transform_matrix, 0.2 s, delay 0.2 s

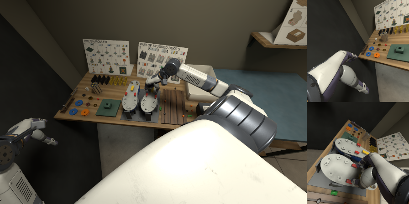R 459 -323 161, -4 6 -100, 82 57 0, 25, tips 15 19 125, 15 75 125, 6 43 74, -10 40 66, -21 39 60. L 497 198 253, 18 -9 -98, -98 -8 -18, 96, tips 15 12 123, 21 -106 124, 4 -106 125, -13 -107 122, -28 -104 102. Base. Head -40 54. Camera 106 -46 672, 45 -37 -81, -64 -77 0
right matrix: -0.569 0.821 -0.042 0.459 0.819 0.571 0.056 -0.323 0.070 -0.002 -0.998 0.161; gripper: 0.025; thumb: 0.015 0.019 0.125; index: 0.015 0.075 0.125; middle: 0.006 0.043 0.074; ring: -0.010 0.040 0.066; little: -0.021 0.039 0.060
left matrix: 0.067 -0.981 0.184 0.497 -0.992 -0.085 -0.092 0.198 0.106 -0.176 -0.979 0.253; gripper: 0.096; thumb: 0.015 0.012 0.123; index: 0.021 -0.106 0.124; middle: 0.004 -0.106 0.125; ring: -0.013 -0.107 0.122; little: -0.028 -0.104 0.102
base: 0.000 0.000 0.000
head: -0.689 0.948

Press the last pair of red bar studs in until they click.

right matrix: -0.671 0.741 -0.003 0.461 0.741 0.671 -0.007 -0.321 -0.004 -0.007 -1.000 0.159; index: 0.015 0.075 0.126
left matrix: 0.066 -0.981 0.184 0.497 -0.992 -0.085 -0.093 0.197 0.107 -0.176 -0.979 0.253
